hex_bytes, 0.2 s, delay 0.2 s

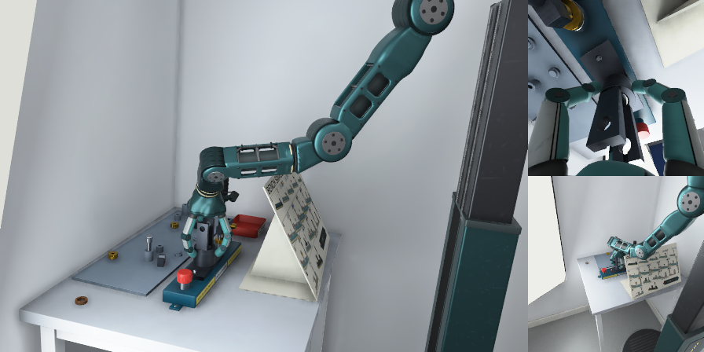R -112 484 1112, 0 100 -1, 29 -1 -96, 52, tips 0 -33 152, 31 18 153, -30 17 153. Base. Camera 563, 2 25 97, 100 -8 0

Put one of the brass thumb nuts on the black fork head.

800800800800800800905800800800800800800800800800800800800
